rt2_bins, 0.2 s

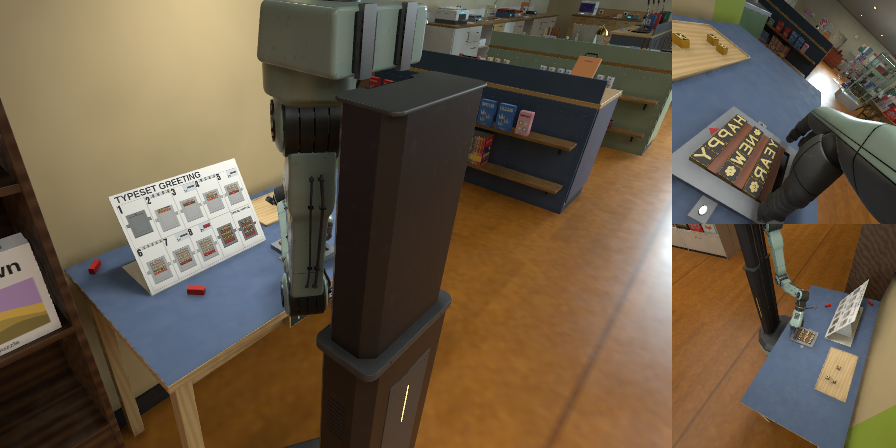R 403 -355 54, 0 -1 -100, -1 -100 1, 73, tips 20 -7 149, 19 118 150, 8 53 81, -14 50 71. Base. Camera -408 494 835, 55 -65 -51, -75 -67 4

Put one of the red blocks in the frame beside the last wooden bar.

0 128 128 129 128 128 128 91 128 128 128 129 129 128 128 127 131 128 127 132 128 128 128
